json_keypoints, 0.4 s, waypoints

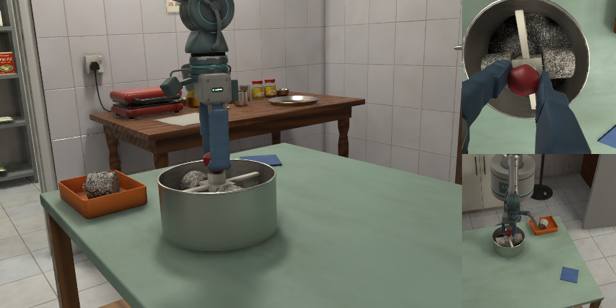R 662 120 898, -1 -1 -100, -8 100 -1, 42. Camera 577 -661 1101, 14 96 -24, 99 -16 -5
{"arm": {"points": [663.5, 121.2, 1017.7, 664.7, 89.0, 898.0, 659.8, 150.8, 897.4]}}

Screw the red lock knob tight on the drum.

{"arm": {"points": [680.2, 113.2, 1017.1, 663.2, 98.5, 897.0, 698.4, 126.6, 897.1]}}
